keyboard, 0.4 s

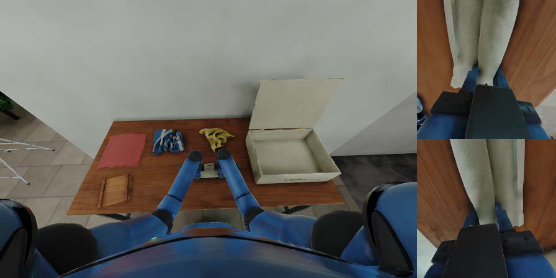R 79 857 362, 0 100 0, -5 0 100, 41. L -70 858 352, 0 100 0, 4 0 -100, 38. Base. Camera 874, 0 80 60, 100 0 0

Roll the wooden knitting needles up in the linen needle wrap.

R> s3 x2 L> s3 x2
